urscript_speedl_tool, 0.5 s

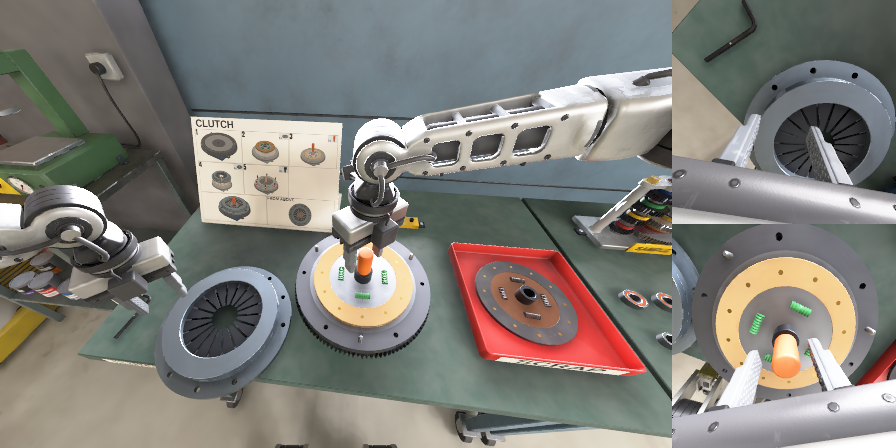R 52 338 250, 0 100 0, 83 0 55, 54. L -324 394 197, 0 100 -1, 84 0 55, 54. Base. Head 0 45. Camera 493, 0 71 71, 100 0 0

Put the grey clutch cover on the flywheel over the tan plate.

speedl(in_tool([0.009, -0.028, -0.073, 0.00, 0.00, 0.00]), a=5) # right
rq_move(130) # right
speedl(in_tool([-0.001, 0.000, 0.022, 0.00, -0.01, 0.01]), a=5) # left
rq_move(131) # left
set_base([0.000, 0.000, 0.000])
set_head([0.00, 0.00])
